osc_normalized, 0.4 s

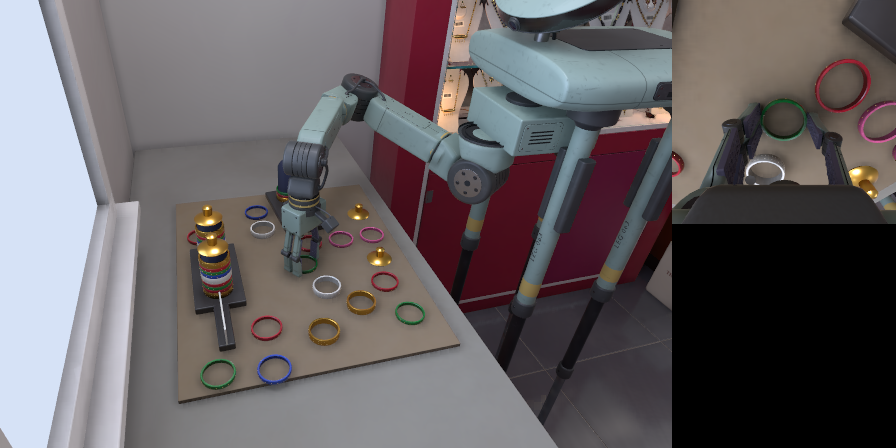R 648 45 27, 0 0 -100, -80 -59 0, 58. Base. Camera 811 860 691, -23 -79 -56, -97 25 4

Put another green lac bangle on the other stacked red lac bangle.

[-0.003, -0.021, 0.104, 0.000, 0.000, 0.000, 0.20, 0.000, 0.000, 0.000]
